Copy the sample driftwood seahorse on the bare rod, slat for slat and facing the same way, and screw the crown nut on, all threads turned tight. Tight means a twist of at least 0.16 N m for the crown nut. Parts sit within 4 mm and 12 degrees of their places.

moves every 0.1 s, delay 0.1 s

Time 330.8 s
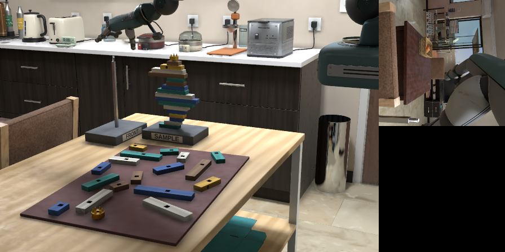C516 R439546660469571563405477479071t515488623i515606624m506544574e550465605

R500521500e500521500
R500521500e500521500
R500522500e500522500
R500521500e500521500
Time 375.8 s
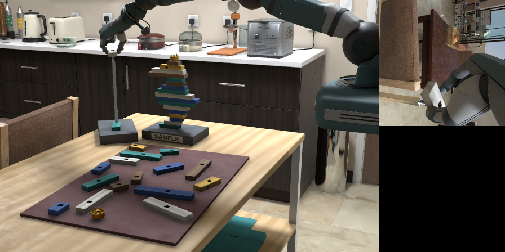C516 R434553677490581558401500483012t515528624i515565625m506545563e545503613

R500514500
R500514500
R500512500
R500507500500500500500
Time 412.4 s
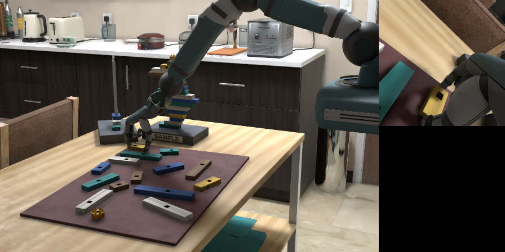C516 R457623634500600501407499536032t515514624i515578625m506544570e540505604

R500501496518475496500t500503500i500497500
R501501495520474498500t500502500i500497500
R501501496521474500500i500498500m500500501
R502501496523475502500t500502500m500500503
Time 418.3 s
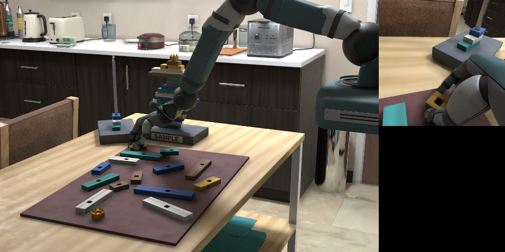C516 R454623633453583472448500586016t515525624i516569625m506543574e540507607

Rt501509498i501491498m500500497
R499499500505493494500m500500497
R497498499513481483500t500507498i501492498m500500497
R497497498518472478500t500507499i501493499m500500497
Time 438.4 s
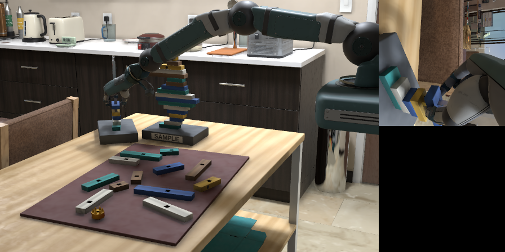C516 R434602678487578561402498481012t516527624i515564625m507545563e540524616

R500504500
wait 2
Rt501511498i501491498
Rt501500500i500500501
Rt500498500i500502500
Rt500496500i500504500
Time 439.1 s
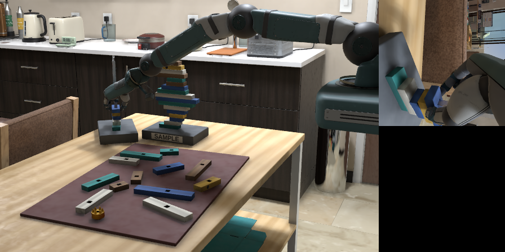C516 R434603678486578561402498481013t515527624i515565625m507545563e540524616

Rt500490500i500511499m500500502
Rt500483500i500517500m500500506
Rt500488500i500513500m500498507
Rt500494500m500499507
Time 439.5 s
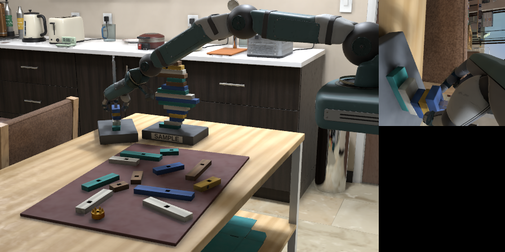C516 R434603678487578561402498481033t515514624i515579625m507544567e540525616

Rm499500505
Rm499501504
R500499500
Rm500500501
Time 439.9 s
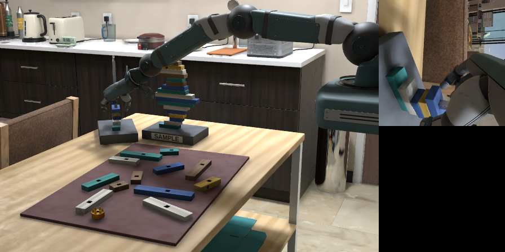C516 R434603678487578561402498481037t515511624i515583625m506544573e540525616

R501498495
R503495485500498500500
R505494473499497499500
R507496464499497499500
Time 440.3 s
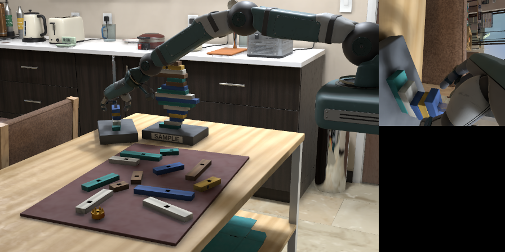C516 R435602673485578561402498480037t515511624i515583625m506544574e540517613

R509498456498496499500
R510500448498495499500
R511502444498494499500
R511504444498494499500
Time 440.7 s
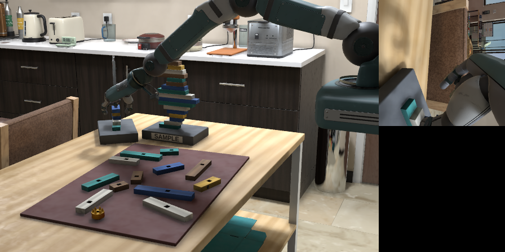C516 R438601656483579559403498474037t515511624i515583625m506544574e541507607

R511506444498494499500
R511508443498493498500
R510510443498493498500
R510512444497493498500
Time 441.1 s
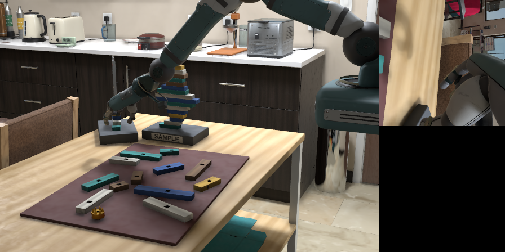C516 R444604628477581554407499463037t515511624i515583625m506544574e541497595

R510514448497494498500
R508515455498494499500
R506517465499495499500
R504519476499497499500
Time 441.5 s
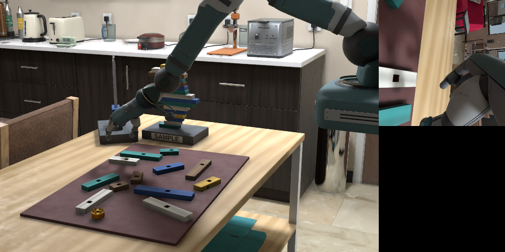C516 R448610608474583550411499455037t515511624i515583625m506544574e540497588

R502515486
R501507494
R500502498500500500500
hold
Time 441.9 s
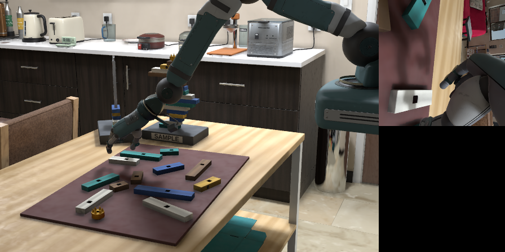C516 R449615603474583548412500453037t515511624i515583625m506544574e538499586

hold
R501508499
R502516498500500500500
R501518499
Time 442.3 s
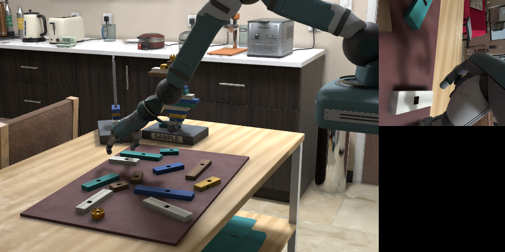C516 R449617602474584548412500453037t515511624i515583625m506544574e538500586

R500515500
R500509500
hold
hold
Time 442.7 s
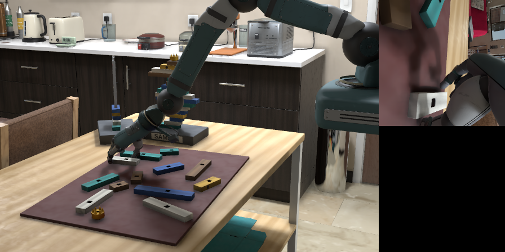C516 R449623602474584548412500453037t515511624i515583625m506544574e536505586

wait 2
Rt500506500i500494500
Rt500512500i500488500
Ri500488500
Rt500510500i500489500
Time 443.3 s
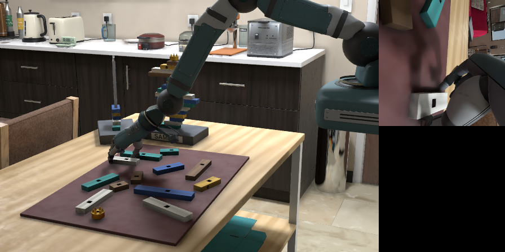C516 R449623602474584548412500453026t515518624i515575625m506544574e536504586

Rt500504500i500495500
Rt500503500i500496500
Rt500504500
Rt500508498i501490498m500500499
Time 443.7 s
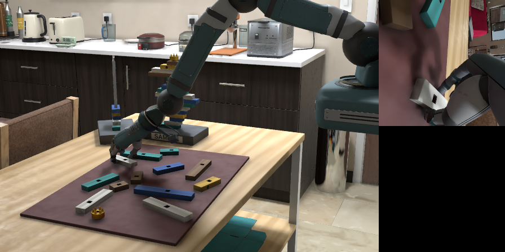C516 R449623602474584548412500453017t515524625i515569626m506544574e536504586

Rt501516496i502482495m500500497
R500500500501499501500t502516495i503482494
R500500500502498501500t501514497i502485496m500500497
R501500500502498501500t501511498i502488497m500500497
